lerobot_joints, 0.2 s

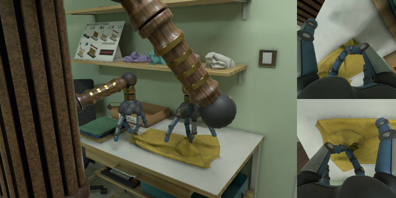R joints 62 35 -98 103 35 -96 -5, 560 -185 97, 0 0 -100, 68 73 0, 0, tips 0 -10 176, 115 0 177, 0 9 175, -122 0 175. L joints -77 -6 58 108 5 -105 -71, 495 130 77, 0 0 -100, 3 100 0, 1, tips 0 11 175, 116 0 177, 0 -9 174, -116 0 177. Torso joints 524. Base. Camera -436 -726 617, 75 59 -28, 61 -79 -4
{"right_j1.pos": 62.0, "right_j2.pos": 35.4, "right_j3.pos": -98.5, "right_j4.pos": 103.0, "right_j5.pos": 35.2, "right_j6.pos": -95.7, "right_j7.pos": -4.6, "right_grip.pos": 0, "right_thumb_x.pos": 0.0, "right_thumb_y.pos": -10.4, "right_thumb_z.pos": 175.6, "right_index_x.pos": 115.4, "right_index_y.pos": 0.0, "right_index_z.pos": 177.1, "right_middle_x.pos": -0.1, "right_middle_y.pos": 9.1, "right_middle_z.pos": 174.7, "right_ring_x.pos": -121.8, "right_ring_y.pos": 0.1, "right_ring_z.pos": 175.0, "left_j1.pos": -77.3, "left_j2.pos": -6.3, "left_j3.pos": 57.7, "left_j4.pos": 108.3, "left_j5.pos": 5.5, "left_j6.pos": -104.8, "left_j7.pos": -70.7, "left_grip.pos": 0, "left_thumb_x.pos": 0.0, "left_thumb_y.pos": 11.3, "left_thumb_z.pos": 175.5, "left_index_x.pos": 115.7, "left_index_y.pos": 0.0, "left_index_z.pos": 176.9, "left_middle_x.pos": -0.1, "left_middle_y.pos": -8.8, "left_middle_z.pos": 173.7, "left_ring_x.pos": -115.7, "left_ring_y.pos": 0.1, "left_ring_z.pos": 177.3, "t1.pos": 523.8, "forward.pos": 0.0, "left.pos": 0.0, "turn_left.pos": 0.0}

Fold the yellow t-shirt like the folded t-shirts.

{"right_j1.pos": 63.8, "right_j2.pos": 35.6, "right_j3.pos": -99.3, "right_j4.pos": 105.8, "right_j5.pos": 35.4, "right_j6.pos": -97.5, "right_j7.pos": -4.1, "right_grip.pos": 0, "right_thumb_x.pos": 0.0, "right_thumb_y.pos": -5.6, "right_thumb_z.pos": 172.8, "right_index_x.pos": 115.6, "right_index_y.pos": 0.0, "right_index_z.pos": 177.2, "right_middle_x.pos": 0.0, "right_middle_y.pos": -0.4, "right_middle_z.pos": 168.9, "right_ring_x.pos": -121.4, "right_ring_y.pos": 0.1, "right_ring_z.pos": 175.2, "left_j1.pos": -77.1, "left_j2.pos": -6.1, "left_j3.pos": 57.8, "left_j4.pos": 109.3, "left_j5.pos": 5.4, "left_j6.pos": -105.8, "left_j7.pos": -70.9, "left_grip.pos": 0, "left_thumb_x.pos": 0.0, "left_thumb_y.pos": 6.6, "left_thumb_z.pos": 172.8, "left_index_x.pos": 116.1, "left_index_y.pos": 0.0, "left_index_z.pos": 176.3, "left_middle_x.pos": 0.0, "left_middle_y.pos": -1.2, "left_middle_z.pos": 169.0, "left_ring_x.pos": -116.1, "left_ring_y.pos": 0.1, "left_ring_z.pos": 176.6, "t1.pos": 523.9, "forward.pos": -0.1, "left.pos": 0.0, "turn_left.pos": 0.0}
